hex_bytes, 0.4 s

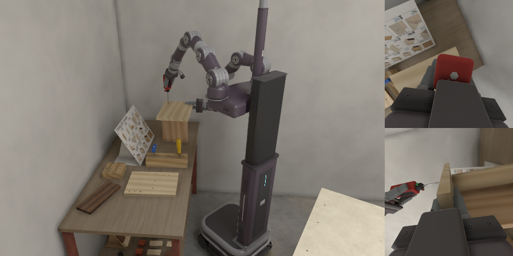R -44 877 2109, -99 0 13, 0 100 1, 22. L -176 710 2097, -30 90 31, 67 -4 75, 46. Base. Camera 1908, 0 45 89, 100 0 0

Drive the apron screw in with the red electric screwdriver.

800800800800800800DF67F37FE81B8008008009E7800800800
